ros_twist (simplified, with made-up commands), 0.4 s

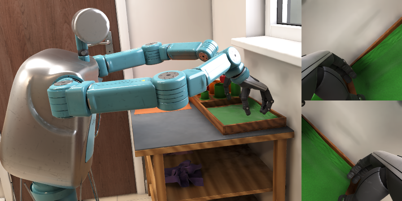R 767 -103 58, 1 -1 -100, 100 8 1, 37, tips 15 21 124, 21 73 125, 4 73 125. L 761 99 58, 0 0 -100, -100 -7 0, 38, tips 15 -21 124, 21 -73 125, 4 -74 125. Base. Camera 359 -1169 442, 4 96 -28, 99 -7 -9

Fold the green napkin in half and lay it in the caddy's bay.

right_twist: {linear: {x: 0.002, y: 0.002, z: -0.029}, angular: {x: 0.02, y: 0.02, z: -0.07}}
right_gripper: {position: 0.037}
right_thumb: {thumb_x: 0.000, thumb_y: 0.000, thumb_z: 0.000}
right_index: {index_x: 0.000, index_y: 0.000, index_z: 0.000}
right_middle: {middle_x: 0.000, middle_y: 0.000, middle_z: 0.000}
left_twist: {linear: {x: 0.009, y: 0.002, z: -0.029}, angular: {x: 0.00, y: 0.02, z: -0.06}}
left_gripper: {position: 0.037}
left_thumb: {thumb_x: 0.000, thumb_y: 0.000, thumb_z: 0.000}
left_index: {index_x: 0.000, index_y: 0.000, index_z: 0.000}
left_middle: {middle_x: 0.000, middle_y: 0.000, middle_z: 0.000}
cmd_vel: {linear: {x: 0.000, y: 0.000}, angular: {z: 0.000}}
